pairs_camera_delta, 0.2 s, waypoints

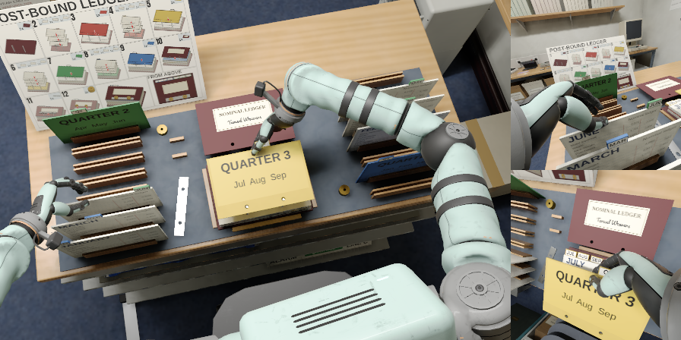R 1 -34 1087, -46 88 10, -6 -14 99, 0, tips 17 46 97, 18 55 106, 4 52 106. L -343 53 997, 56 1 83, 28 94 -20, 13, tips 13 -26 104, 18 -52 106, 3 -52 105. Base. Camera 1132, 1 -33 -95

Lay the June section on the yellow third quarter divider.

R: position x=+0 y=+2 z=+6 rotation rx=+0.0 ry=-0.2 rz=+0.1 thumb thumb_x=+1 thumb_y=+10 thumb_z=-7 index index_x=+0 index_y=-8 index_z=-2 middle middle_x=+0 middle_y=-6 middle_z=-2 | L: position x=+0 y=+6 z=+15 grip=+1 thumb thumb_x=+0 thumb_y=+0 thumb_z=+0 index index_x=+0 index_y=+0 index_z=+0 middle middle_x=+0 middle_y=+0 middle_z=+0 | base forward=+0 left=+0 turn_left=+0.0
